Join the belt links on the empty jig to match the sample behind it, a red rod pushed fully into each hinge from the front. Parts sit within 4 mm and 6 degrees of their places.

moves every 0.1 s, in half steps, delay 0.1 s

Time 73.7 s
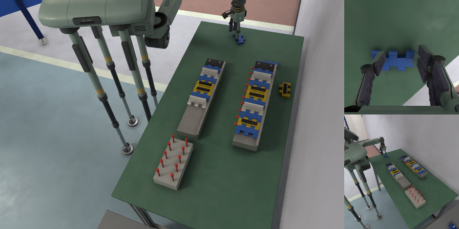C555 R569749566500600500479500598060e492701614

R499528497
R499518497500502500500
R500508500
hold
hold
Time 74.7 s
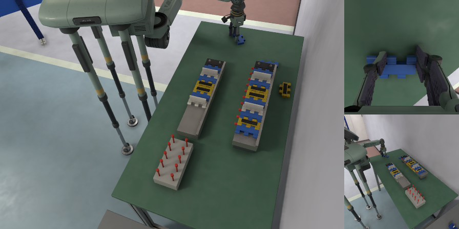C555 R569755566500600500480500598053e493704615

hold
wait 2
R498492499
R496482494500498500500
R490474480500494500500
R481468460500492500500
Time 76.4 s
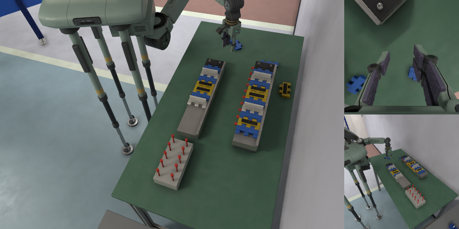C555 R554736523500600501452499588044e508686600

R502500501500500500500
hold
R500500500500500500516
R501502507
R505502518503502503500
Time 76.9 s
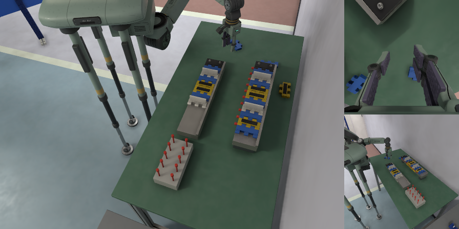C555 R554736523500600500452500588044e508686600

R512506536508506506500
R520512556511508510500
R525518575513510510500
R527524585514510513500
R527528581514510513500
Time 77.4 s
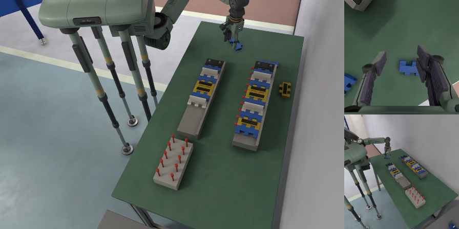C555 R558739535494600508457490590060e507689602

R525530569513508510500
R519526550510506507500
R510518527507504503500
R503510508
R501504503
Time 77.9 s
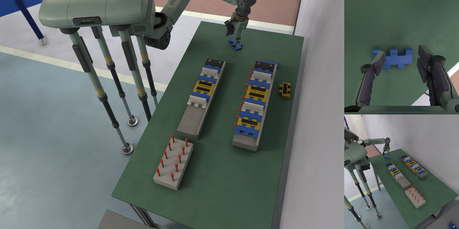C555 R563745551486597517464479591060e507692603

hold
hold
R497504503490500493500
R493508506481500484500
R489510510476502480500
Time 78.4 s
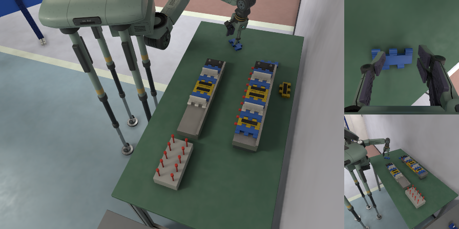C555 R563746551488598515464481591060e506693605

R490508508477502483500
R495506506485500489500
R499502502
hold
hold
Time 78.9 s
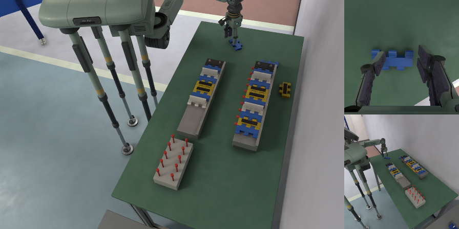C555 R562748553500600500464500593060e495701613

R500506500500502500500
R500514500500504500500
R500526500499504502500
R500532500
R500528500500502500500
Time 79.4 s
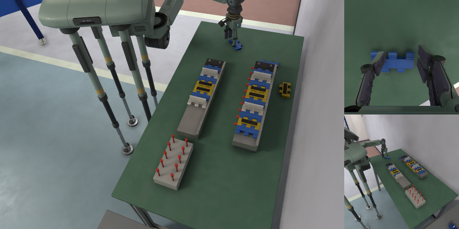C555 R562751553500600500466500594060e495702613

R500518500
R500508500
hold
hold
R500500500500500500484
hold
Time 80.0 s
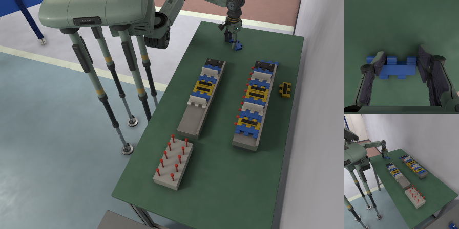C555 R562755553500600500466500594060e495705613

hold
hold
hold
hold
hold
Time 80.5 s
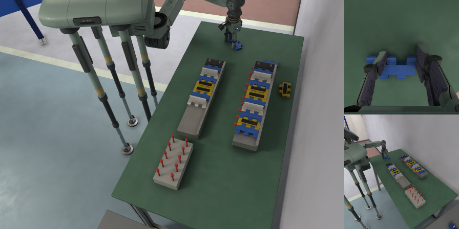C555 R562755553500600500466500594053e495705613

hold
R497492497
R495486491500498500500
R488478474500494500500
R479470455500492500500e510470489
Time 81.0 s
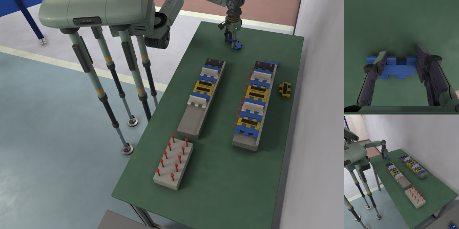C555 R561753551500600500465500594053e495704613

R473464435500488500500e520460481
R473462419500484500500
R479458402499482502500
R488454389499480502500
R489454380497480501500
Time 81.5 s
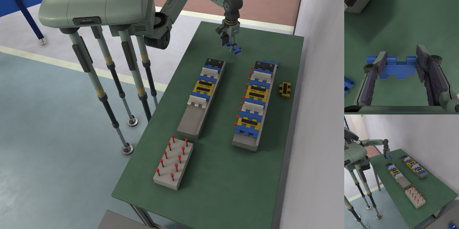C555 R555744533500600501454499589053e503693606

R483456375498480499500e575472429
R475460378498480499500e573480424
R468462379498480499500e573490419
R457464383499480502500e564484415
R450468384499482502500e562490410
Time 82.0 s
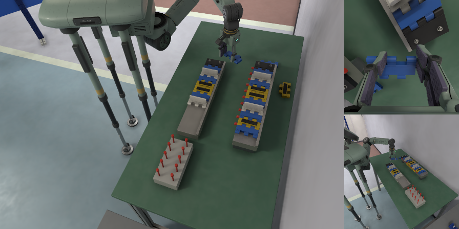C555 R548732497500600500437500577053e523685586

R440476386498480499500e560498404
R431488391498480499500e551502404
R424496399497480501500e541498402
R415502399499480502500e535498395
R408508404500478500500e533508390
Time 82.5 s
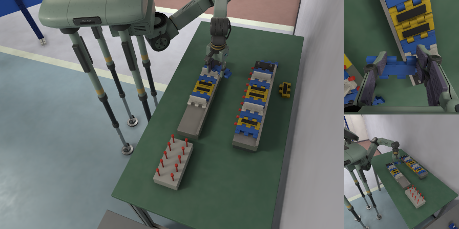C555 R529727467500600500423500564053e537682559

R406510412498476499500e522504391
R410512408497476501500e516510384
R420514401497476501500e506508377
R433522396499478502500e501522373
R447526401498480499500e493524382
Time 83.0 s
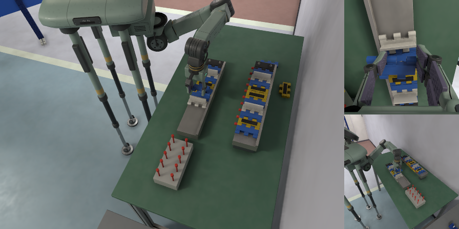C555 R505730442500600500411500546053e542683527

R462536425498486499500
R475542449497490501500
R489536475497494501500
R499526493
hold
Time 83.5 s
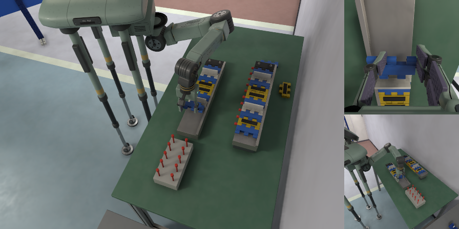C555 R497740427499600500407499537053e540688506

hold
R502500501
hold
hold
hold
R502500501
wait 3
R503504503
R504508506
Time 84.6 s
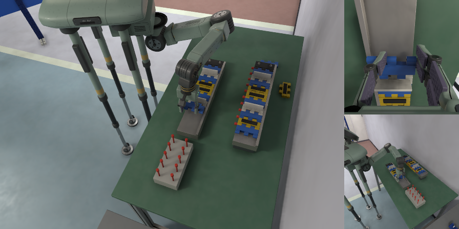C555 R497741427499600500407500537053e540689506

R505514509503500499500
R504518511
R503520508
R502518505
R501518503
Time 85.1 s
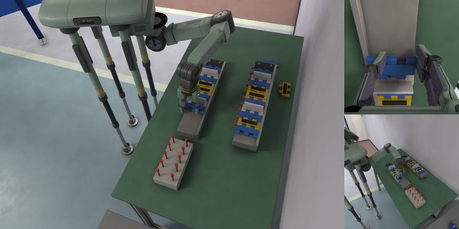C555 R498744429500600501407500537053e541690508

R502512501
R500506500
hold
hold
hold
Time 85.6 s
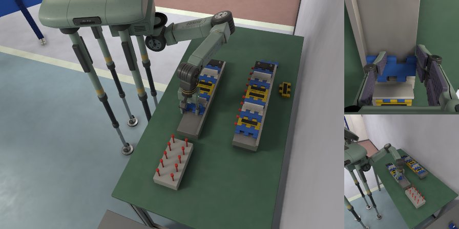C555 R498747429500600501407500537053e542691508

R500500500
R499496502
R501496503495500502500
R501496503487500505500
R501500503481500507500
R501502503481498509500
R500504504478498510500
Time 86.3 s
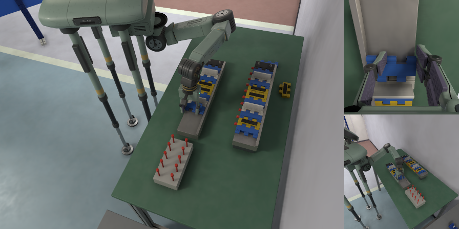C555 R498746430497600492407500537053e544693513

R502504505478500510500
R502504505481500509500
R501502503484500506500
hold
R500502500497500501500
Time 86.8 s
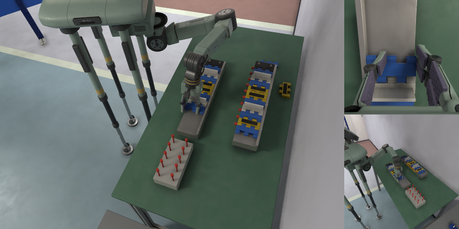C555 R499746431490596474407500536053e547700526

hold
hold
R500502500495500502500
R500504500487500505500
R502504501483500508500
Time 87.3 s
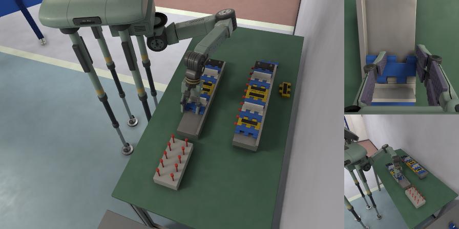C555 R499746431489595472407499536053e548701527

R502504501484500506500
R500504500490500502500
hold
hold
R500504500500500500510
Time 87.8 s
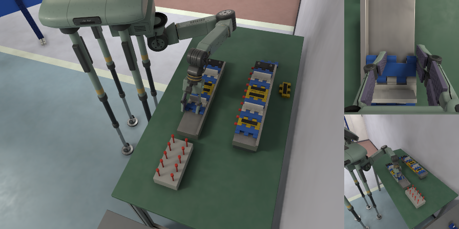C555 R499746431484591461407499536053e549707534

R500504500500500500507
hold
hold
hold
hold
R501488498
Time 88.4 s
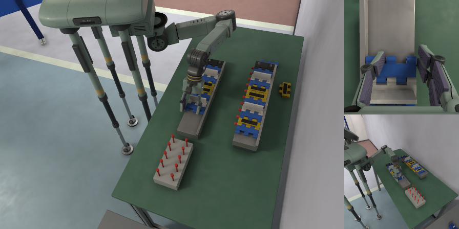C555 R499747431484591461407499536060e549707534

R501472498
R502446501
R512428503503496499500
R536430508504486500500
R565446512508476502500e492470518
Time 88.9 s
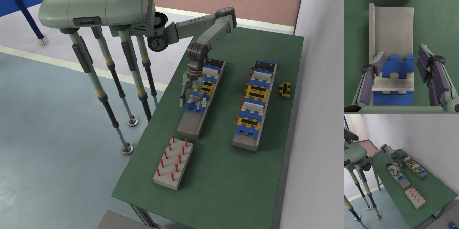C555 R499738431485591461407499536060e548701534

R596458520510464502500e491476529
R614470524510456502500
R627474526511450501500
R625476525511450501500
R627478526510450498500
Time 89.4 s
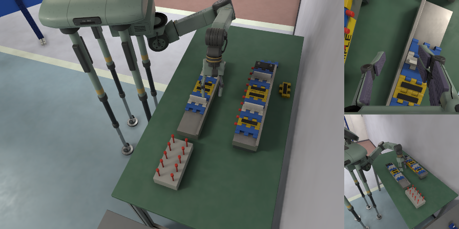C555 R526725437496594466400496500060e545694542

R632480528508448497500
R629484526506448496500
R629486526504448495500
R631488527503448495500
R633494526501448494500e500492487
